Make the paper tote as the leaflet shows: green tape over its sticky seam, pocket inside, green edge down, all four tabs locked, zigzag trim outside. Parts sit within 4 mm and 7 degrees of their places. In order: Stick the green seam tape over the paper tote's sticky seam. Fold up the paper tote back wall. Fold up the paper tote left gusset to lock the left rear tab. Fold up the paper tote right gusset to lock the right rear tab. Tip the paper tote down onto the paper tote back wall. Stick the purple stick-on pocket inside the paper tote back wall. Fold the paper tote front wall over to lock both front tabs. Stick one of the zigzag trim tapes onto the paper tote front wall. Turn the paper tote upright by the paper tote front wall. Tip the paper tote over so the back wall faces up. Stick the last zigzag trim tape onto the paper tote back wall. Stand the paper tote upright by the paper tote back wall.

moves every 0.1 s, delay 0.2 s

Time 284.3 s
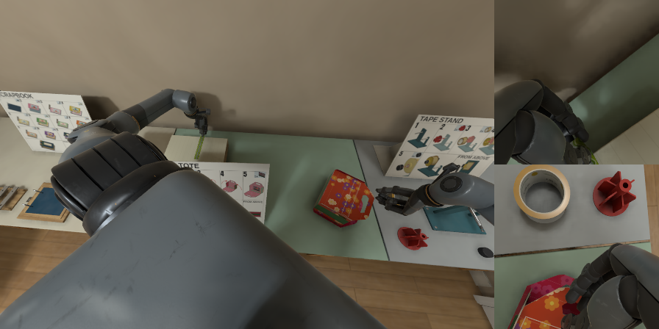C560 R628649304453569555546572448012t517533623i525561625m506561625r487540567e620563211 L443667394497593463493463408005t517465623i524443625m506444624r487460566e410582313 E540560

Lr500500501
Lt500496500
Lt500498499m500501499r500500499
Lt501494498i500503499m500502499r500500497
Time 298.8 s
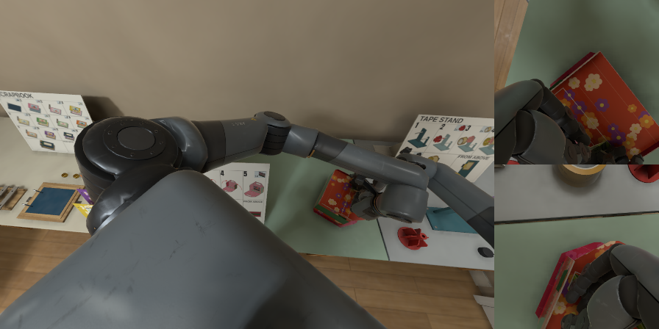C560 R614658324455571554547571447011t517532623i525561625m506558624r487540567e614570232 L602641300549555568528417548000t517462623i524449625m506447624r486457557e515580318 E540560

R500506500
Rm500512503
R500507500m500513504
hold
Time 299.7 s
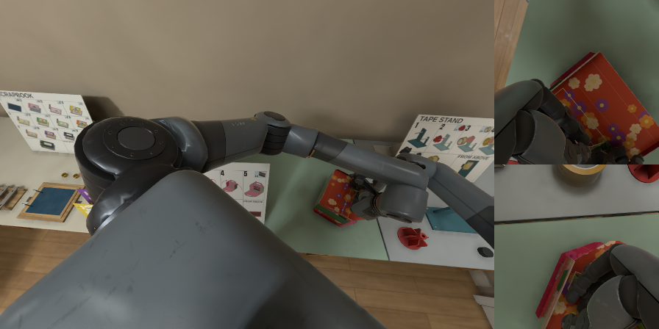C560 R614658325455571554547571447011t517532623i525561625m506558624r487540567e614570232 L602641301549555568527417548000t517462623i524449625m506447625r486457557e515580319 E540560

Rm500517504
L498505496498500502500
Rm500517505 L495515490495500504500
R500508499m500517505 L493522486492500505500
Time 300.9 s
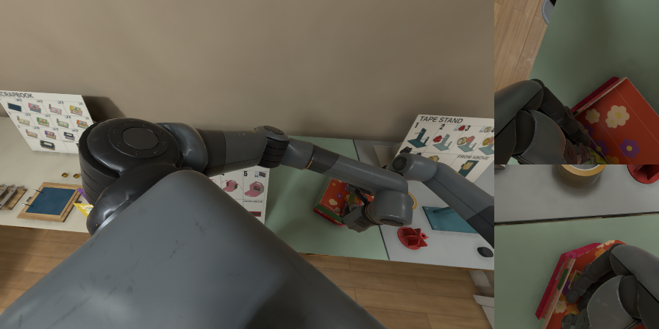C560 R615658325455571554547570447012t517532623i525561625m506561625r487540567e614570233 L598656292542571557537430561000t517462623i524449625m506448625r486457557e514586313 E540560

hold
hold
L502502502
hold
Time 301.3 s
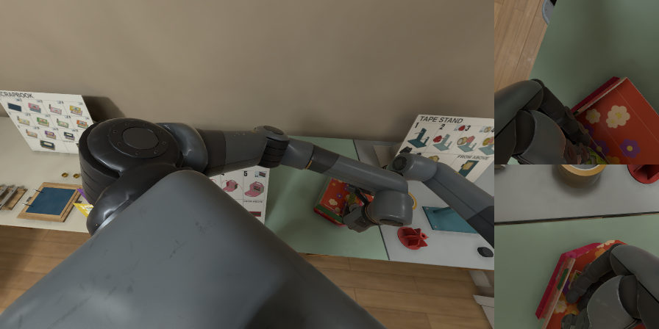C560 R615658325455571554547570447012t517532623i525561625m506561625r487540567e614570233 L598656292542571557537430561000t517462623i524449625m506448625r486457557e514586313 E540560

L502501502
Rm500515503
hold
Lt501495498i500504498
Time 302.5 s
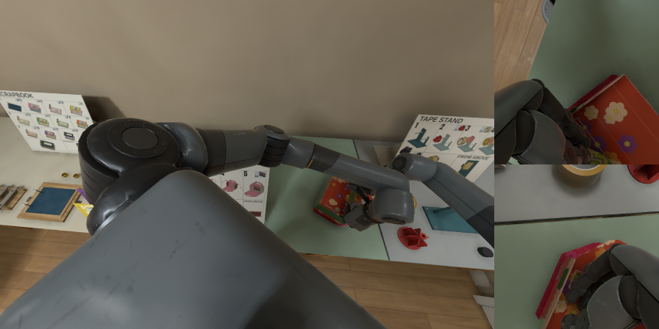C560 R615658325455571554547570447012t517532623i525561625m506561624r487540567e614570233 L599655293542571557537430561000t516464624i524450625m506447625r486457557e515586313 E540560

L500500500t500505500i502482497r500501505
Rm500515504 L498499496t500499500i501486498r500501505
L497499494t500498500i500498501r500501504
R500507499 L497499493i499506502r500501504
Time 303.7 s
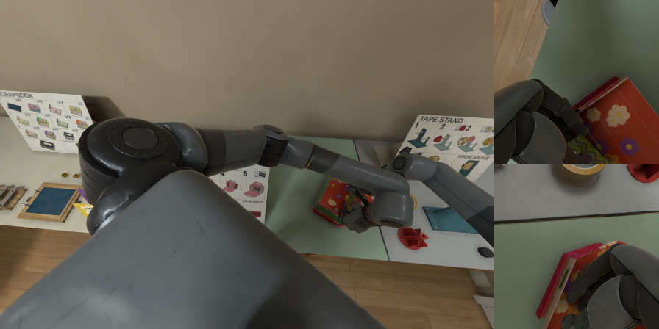C560 R614658324455571554547570446012t517532623i525561625m506561625r487540567e614570232 L597655291542571557537429560018t517471623i525436625m506436624r487460566e514586313 E540560

hold
R501508500
hold
L500500500t500502500i500498499m500498500
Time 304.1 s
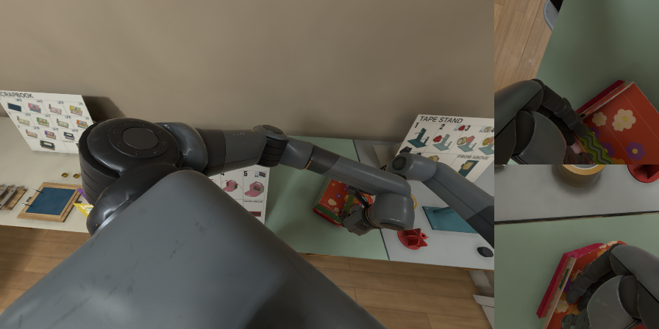C560 R614658325455571554547571447012t517532623i525561625m506561625r487540567e614570232 L596654289542571557537429561018t517471623i525436625m506436624r487460566e514586314 E540560

Rm500514503 L498498497
L496495495t500503500i500497500m500497500
L496488495
R500508500m500514504 L497482497t500502500i500497500m500497500
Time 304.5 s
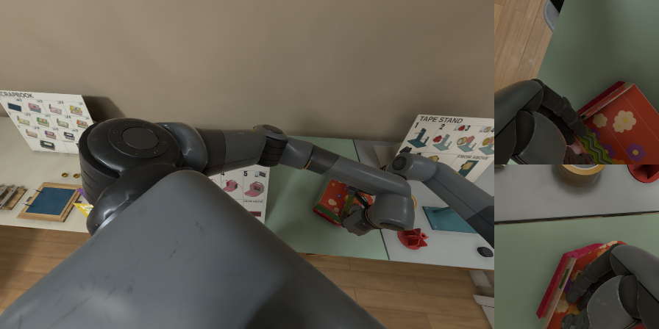C560 R614658325455571554547570447012t517532623i525561625m506561625r487540567e614570233 L596653289542571557537429561020t516472623i525435624m506435624r487460566e514586314 E540560

L498478499i500498500
L498477500
L500485500
hold
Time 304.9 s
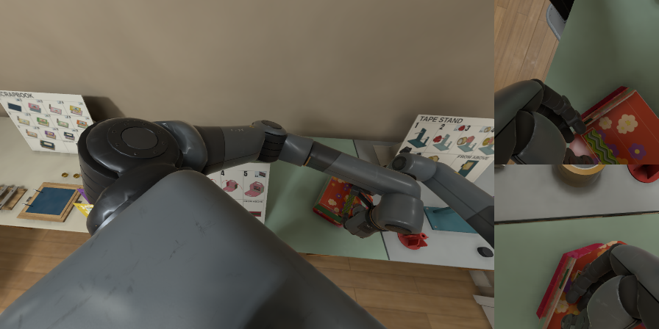C560 R614658325455571554547570447012t517532623i525561625m506561625r487540567e614570233 L594646286543571556537429561026t516474623i525432624m506432624r487460566e513584317 E540560

Rm500513503
hold
R501506499 L498498502
R504496496 L485484506497500499500
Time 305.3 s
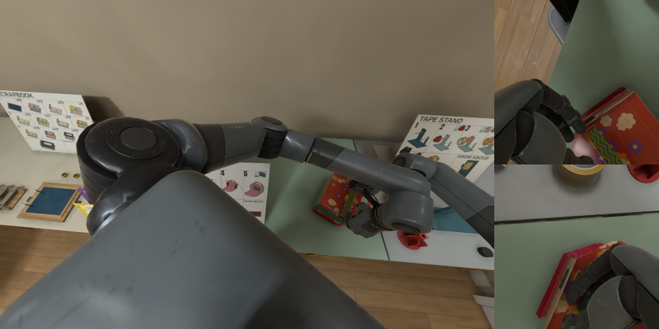C560 R614658325455571554547570447012t517532623i525561625m506561625r487540567e614570233 L593642286542571557537429561026t516474623i525432624m506431624r487460566e514583318 E540560

R508486489t500498500i500501500m500515503 L470469510495499498500
R512485476 L463463511494498497500
R515489463t500497500i500503500m500498498 L460461510494498497500
R516494455m500491497 L460460509494499497500
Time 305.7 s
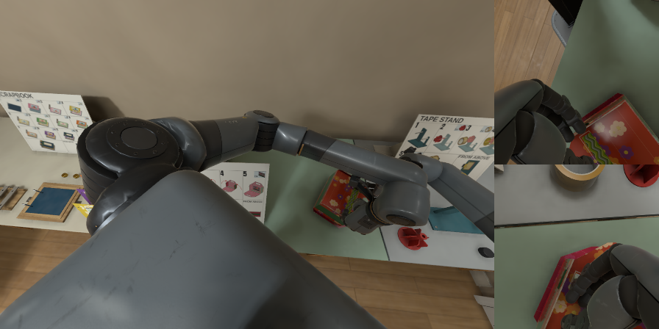C560 R615655322455571554547570447018t517532623i525562625m506572628r487540567e615568229 L586634288543572554535431563026t516474623i525432624m506431624r487460566e506582324 E540560

R517497454500500501500t500497500i500504500m500492497 L462460509495499497500
R518498455 L462461511495498497500
R516500459501500502500t500496500i500503500m500501500 L462462512494498498500
R511506472506500505500i500502500 L461462513493498498500e462495513
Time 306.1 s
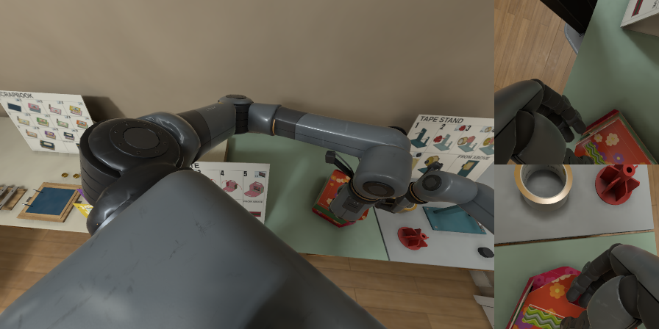C560 R623652304455571554547571447020t517529623i525565625m506567625r487540567e620563212 L570617292547574548530435570026t516474623i525432624m506431624r487460566e491580336 E540560

R506513485510500509500t500497500i500503500m500503500 L460462513494498497500
R503517493512500510500t500497500i500503500 L460465515494498497500
R502516497512500509500m500502500 L460467518493498497500
R501510499507500506500 L458470522492498496500
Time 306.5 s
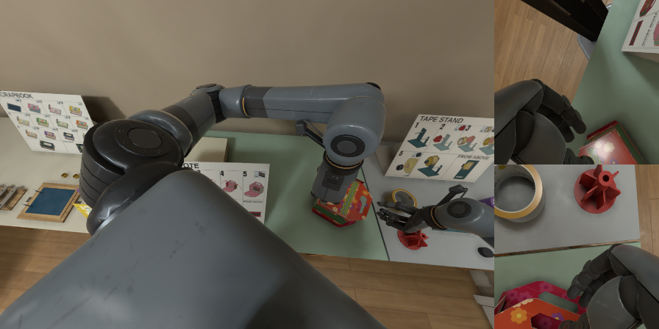C560 R628654291450562560541578453027t517525623i525568625m506568625r487540567e620563199 L552600297549576542526441576026t516474623i525432624m506431624r487460566e474577342 E540560

L457473525493498496500e437494494
R498500501501501500500 L457479528500498499500e445490491
R499500501 L458486532508498502500e453484489
L462495536513499504500
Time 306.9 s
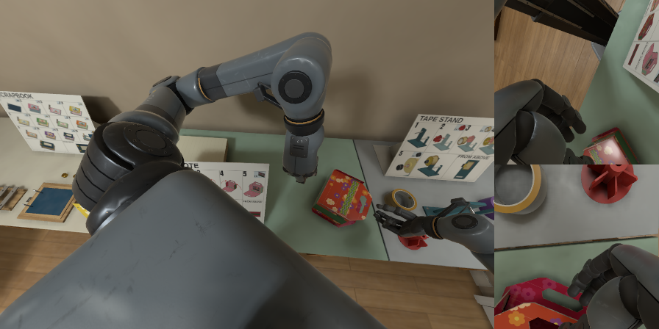C560 R628658291444551566533586462030t517523623i526570625m506570625r487540567e618569196 L534587306553577535520448583026t516474623i525432624m506431624r487460566e449573342 E540560

L466503538515499505500e450475482
L469512542515499506500e451471478
L472518543514499505500
L473521543514499504500
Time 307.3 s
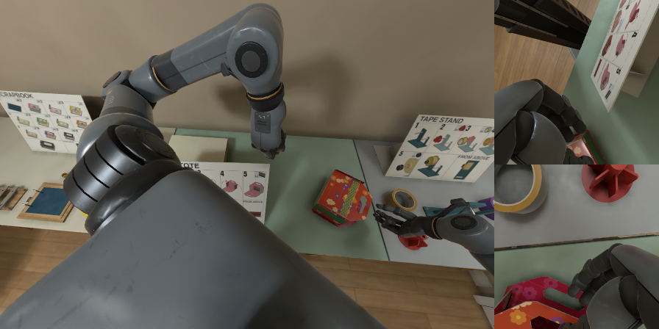C560 R628658291445550567533587462031t517523623i526570625m506570625r487540567e618569195 L517584321549573548521436574026t516474623i525432624m506431624r487460566e427565336 E540560

L474522543514499505500
L475522543514499505500
L477521540513499504500
L485513524508499503500
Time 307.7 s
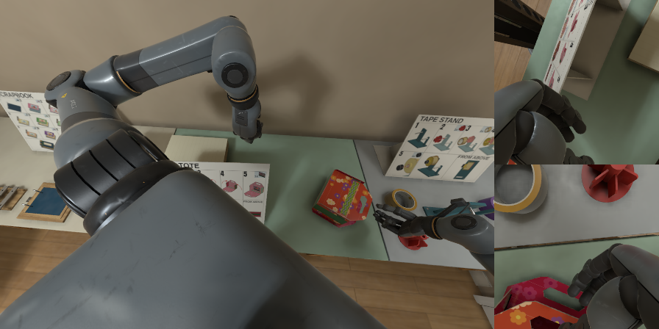C560 R629658291445550567533586462031t517523623i526570625m506570625r487540567e618569195 L505592341544564563526424560026t516474623i525432624m506431624r487460566e411561324 E540560

L494504509
hold
hold
hold
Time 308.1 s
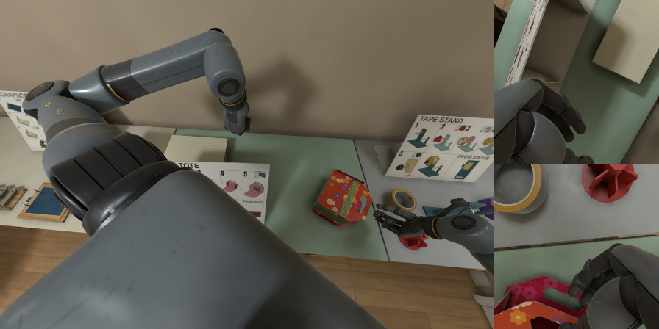C560 R629658291445550567533586462031t517523623i526570625m506570625r487540567e618569195 L498597352541558571529418550027t516474623i525432624m506431624r487460566e406561318 E540560

hold
L499500499
hold
L500500499
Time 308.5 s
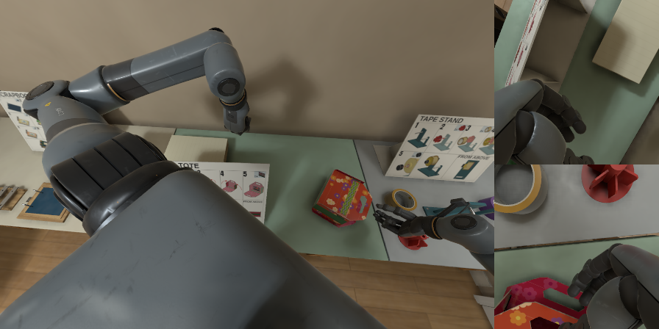C560 R628658291445550567533586462031t517523623i526570625m506570625r487540567e618569195 L498598352540558571529418550027t516474623i525432624m506431624r487460566e406561318 E540560

hold
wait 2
R491505505499501500500t500502500i500499500m500499500
R484509510t501507499i500496499m500496499r500500499
R484509513t500505500i500495500m500495500r500500501
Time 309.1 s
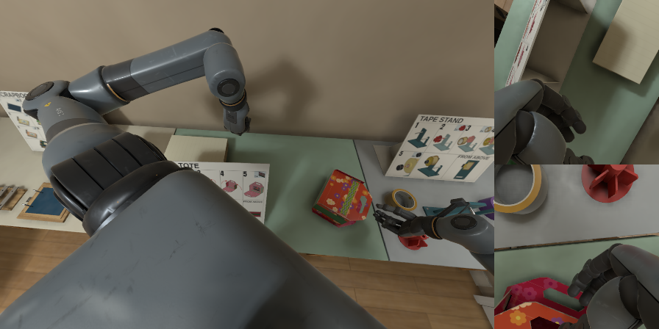C560 R628658291445550567533586462031t517523623i526570625m506570625r487540567e618569195 L498598352540558571529419550027t516474623i525432624m506431624r487460566e406562318 E540560

R489508512500501499500m500495500r500500501
R494505507i500501500m500499500r500500501
R498501502500500500500t501511498i500495499m500495498r500500498
Rt501500500i500499500m500499500r500500499
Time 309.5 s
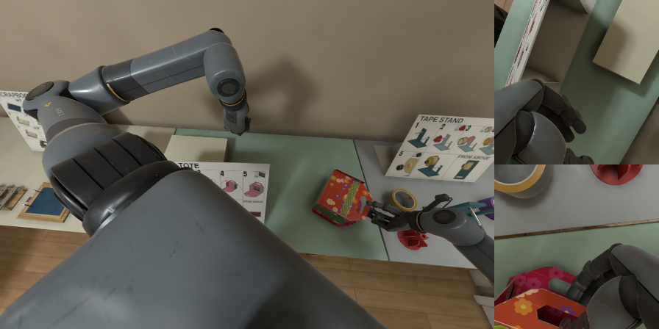C560 R622662296446551567533586461021t517528623i525566625m506566625r487540567e618572199 L498598352540558571529419550027t516474623i525432624m506431624r487460566e406562318 E540560

Rt501506498i500496499m500496499r500500498
Rt499497501i500500501m500500501r500500501
Rt499501500i500499500
Rt500509498i500495499m500496499r500500499
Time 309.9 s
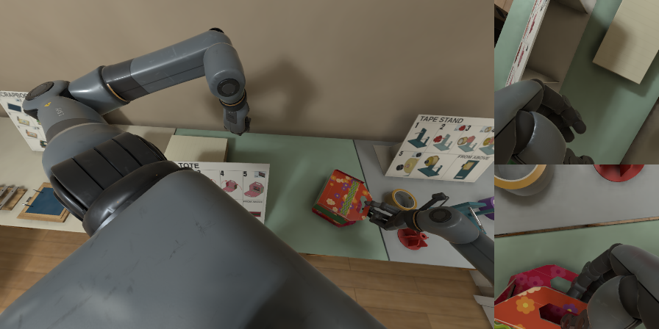C560 R622662297446551567533586461013t518533622i525563624m506562624r487540566e618572200 L498597352540558571529418550027t516474623i525432624m506431624r487460566e406562318 E540560

Rt500498501i500500501m500501500r500500501
Rt501505499i500496500m500496499r500500499
Rt500496502i500500501m500500501r500500501
Rt500499500i500498499
Rt500508498i500495499m500496499r500500499
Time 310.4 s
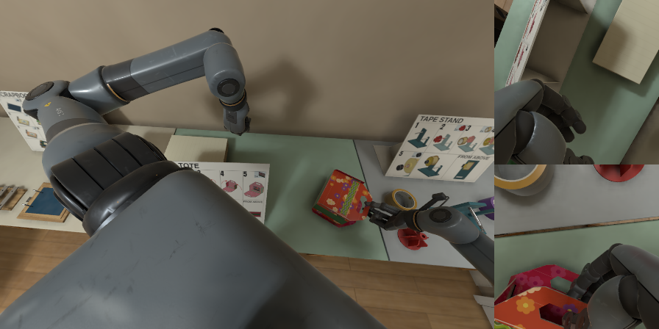C560 R622662297446551567533586461008t517536622i525560625m506560624r487540566e618572200 L498598352540558571529419550027t516474623i525432624m506431624r487460566e406562318 E540560

Rt502519493i499489496m500491496r500500497
Rt502522491i499488496m500490495
Rt502514495i499492497m500494497r500500497
Rt502512495r500500497
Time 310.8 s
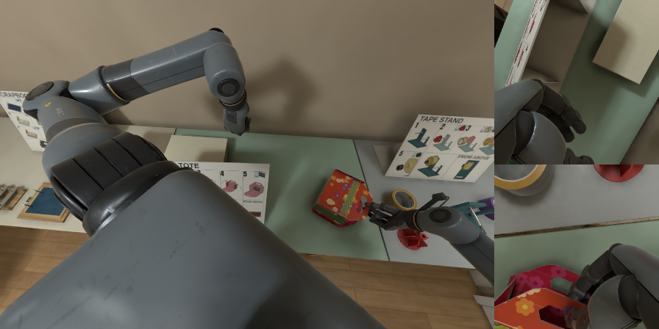C560 R622662297446551567533586461000t517542621i524556623m506557623r487540564e618572200 L498598352540558571529419550027t516474623i525432624m506431624r487460566e406562318 E540560

Rt502515493i499490496m500492496r500500497
Rt503516493r500500497
Rt503517493i499489496m500491496r500500497
hold
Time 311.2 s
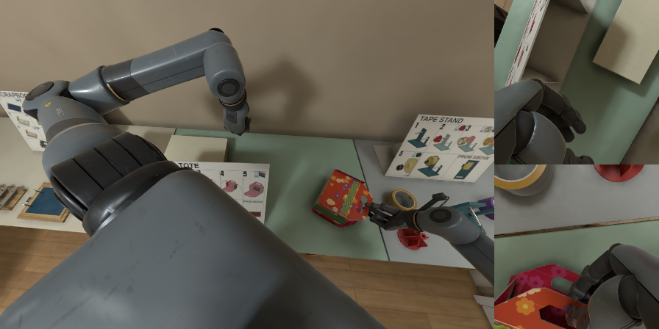C560 R622662297446551567533586461000t517543621i524556624m506557623r487540561e618572200 L498598352540558571529419550027t516474623i525432624m506431624r487460566e406562318 E540560

hold
Ri499488496m500490496r500501499
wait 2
R491487506501500498500t503518492r500501499
R483474512503499496500
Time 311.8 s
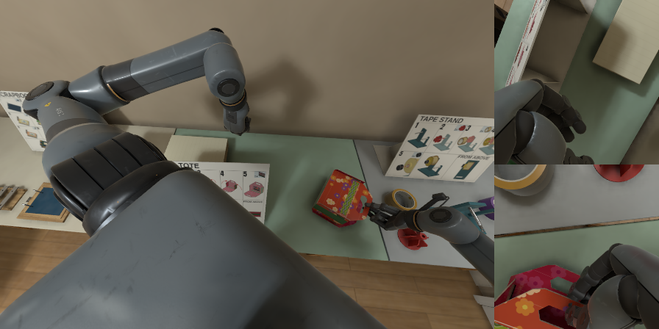C560 R622662297446551567533586461000t517542621i524555624m506556624r487541558e618572200 L498598352540558571529419550027t516474623i525432624m506431624r487460566e406562318 E540560

R480470515504498496500t503519492i499488495m500490495r500501499
R478472515503498496500
R476474517501498493500
R474476519497498491500
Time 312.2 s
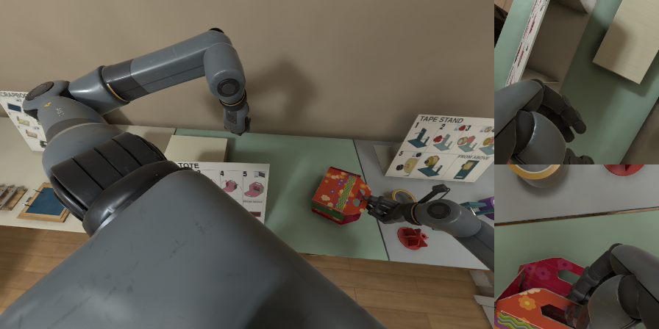C560 R615652302448551568538586466000t517542622i524554624m506555623r487542557e619567199 L498598352540558571529419550027t516474623i525432624m506431624r487460566e406562318 E540560

R472478520493498487500
R471480521489499484500t503521491r500501500e502479543
R472484522487500483500
R471488522487500483500
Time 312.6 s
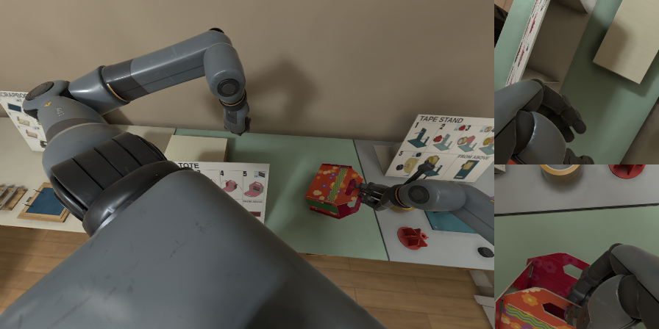C560 R603642310456563563553576462000t517541622i524554624m506554623r486542557e621559207 L498597352540558571529418550027t516474623i525432624m506431624r487460566e406562318 E540560

R471491521487500483500
R472494521487500482500
R471497522487500482500
R470501522487500483500
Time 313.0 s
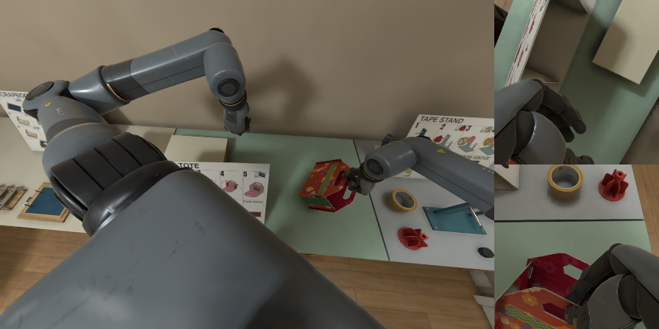C560 R591638319475583549570551449000t517542622i524554624m506554623r486543557e618554229 L498598352540558571529419550027t516474623i525432624m506431624r487460566e406561318 E540560

R469503523488500483500
R470505522488500483500
R472507520489500484500
R475508518490500486500
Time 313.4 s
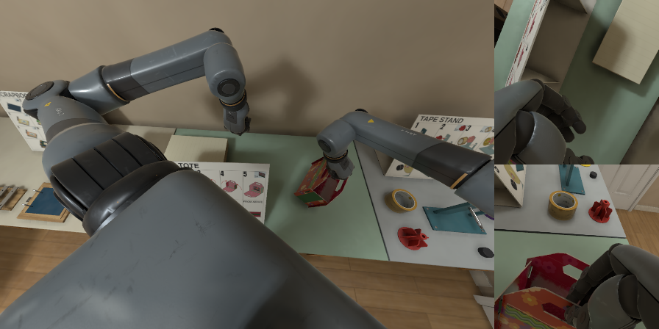C560 R579639328499595532579521443000t517542622i524554624m506554623r486543557e603554255 L498598352540558571529419550027t516474623i525432624m506431624r487460566e406561318 E540560

R484505510494500491500
R495502503498499497500
hold
Rt503521490i499488495m500492496 L502499498501500500500
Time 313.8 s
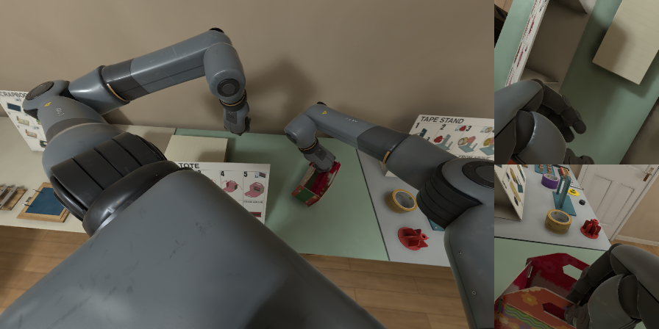C560 R571641333516597520581499441000t517542622i524554624m506554623r486543557e582558270 L498598352540558571529419550027t516474623i525432624m506431624r487460566e407561318 E540560

hold
R499500500 L499500500
hold
hold
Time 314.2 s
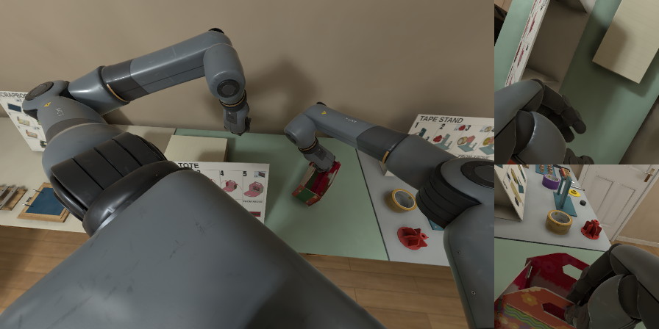C560 R571641334515597520581500442000t517542622i524554624m506555623r486543557e581558271 L498597352540557571529418550027t516474623i525432624m506431624r487460566e406562318 E540560

hold
R500499500
hold
hold
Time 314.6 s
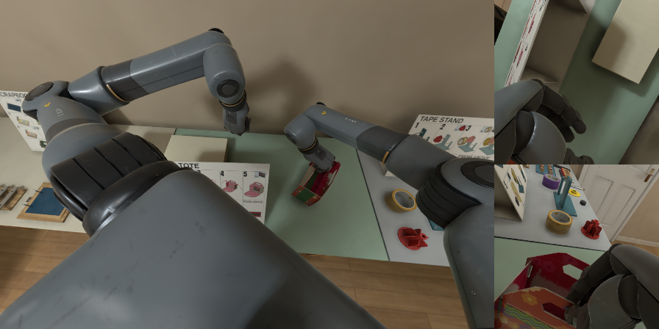C560 R571641333515597520581500442000t517542622i524554624m506555623r486543557e582558270 L498597352540557571529418550027t516474623i525432624m506431624r487460566e406562318 E540560

hold
R500501500
R500504500
R500506499
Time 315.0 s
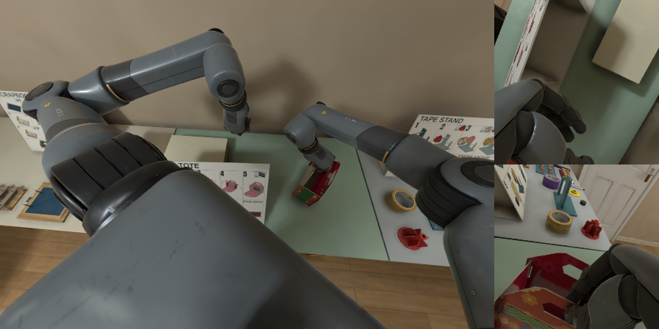C560 R571641334515597520581500442000t517542622i524554624m506555623r486543557e582558270 L498597352540557571529418550027t516474623i525432624m506431624r487460566e406562318 E540560

R501506499
R501506500
R500500500
hold
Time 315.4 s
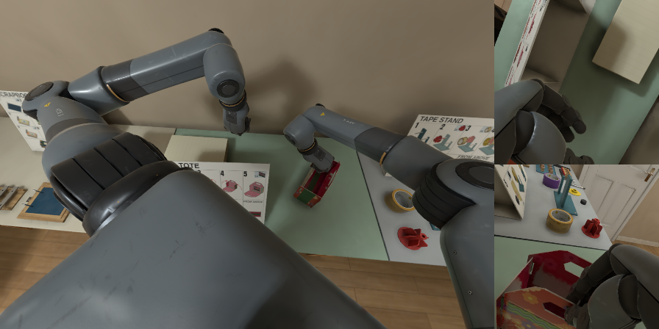C560 R571643334515597521581500442000t517542622i524554624m506555623r486543557e581559271 L498597352540557571529418550027t516474623i525432624m506431624r487460566e406562318 E540560

hold
hold
hold
hold
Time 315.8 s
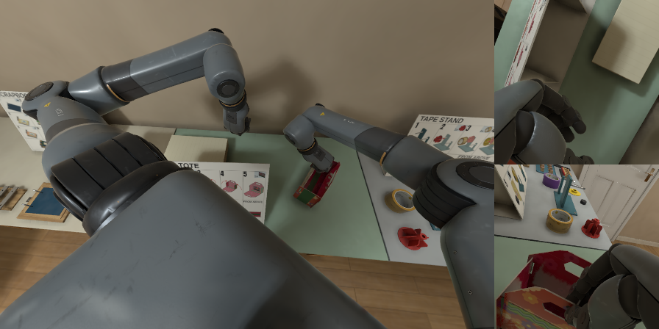C560 R571643333515597520581500442000t517542622i524554624m506555623r486543557e581559270 L498597352540557571529418550027t516474623i525432624m506431624r487460566e406562318 E540560

R501500500t502514494i499492497m500495498
Rt501503499i500498500m500499500
Rt500499500i500501500m500501500
Rt500499500i500501500m500501500
Ri500501500m500501500
Ri500501500
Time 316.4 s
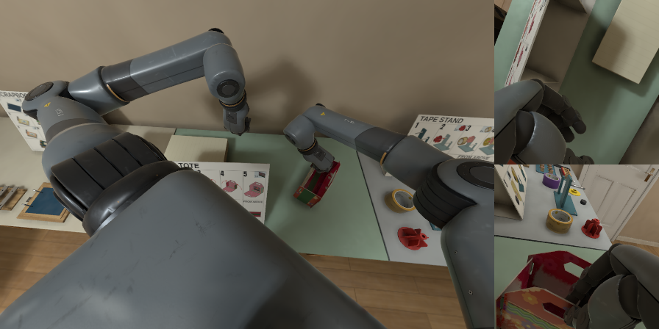C560 R571642334515597520581500442000t517539623i524555624m506556624r486543557e581559270 L498597352540557571529418550027t516474623i525432624m506431624r487460566e406562318 E540560

Rt500498500i500504500m500503500
Rt500497500m500504500
Rt500497500m500503500
Rt500496500i500502500r500498504
Rt500494501i500504500m500503501r500498506
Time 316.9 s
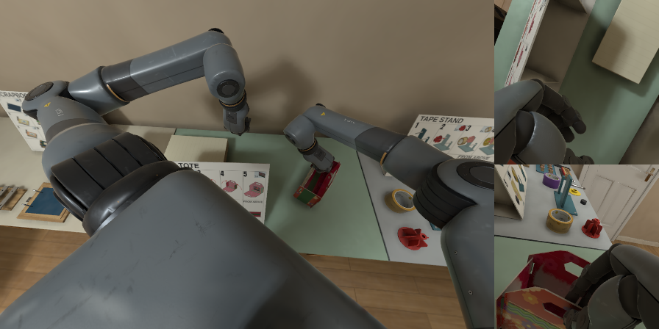C560 R571643334515597520581500442006t517537622i525559624m506559624r486543557e581559270 L498597352540557571529418550027t516474623i525432624m506431624r487460566e406562318 E540560

Rt500493501i500505500m500505501r500498507
Rr500499505
Rr500499504
R499495499t500496500i500503500m500503500
